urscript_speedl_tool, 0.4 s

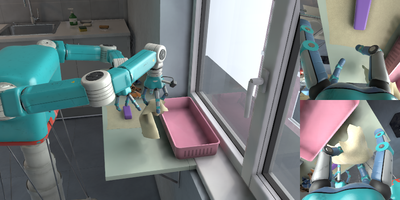R 15 545 1008, 0 100 0, -98 0 -17, 37, tips 0 -23 123, 75 0 122, 0 28 124, -85 0 117. L -138 659 1178, 0 100 -1, 51 1 86, 40, tips 0 27 123, 96 0 109, 0 -27 123, -96 0 108. Base. Camera 768, 0 47 88, 100 1 0

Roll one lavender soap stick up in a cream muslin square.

speedl(in_tool([0.000, 0.000, 0.000, 0.00, 0.00, 0.00]), a=5) # right
rq_move(209) # right
set_thumb([0.000, 0.000, 0.000]) # right
set_index([0.000, 0.000, 0.000]) # right
set_middle([0.000, 0.000, 0.000]) # right
set_ring([0.000, 0.000, 0.000]) # right
speedl(in_tool([0.000, 0.000, 0.000, 0.00, 0.00, 0.00]), a=5) # left
rq_move(173) # left
set_thumb([0.000, 0.000, 0.000]) # left
set_index([0.000, 0.000, 0.000]) # left
set_middle([0.000, 0.000, 0.000]) # left
set_ring([0.000, 0.000, 0.000]) # left
set_base([0.000, 0.000, 0.000])
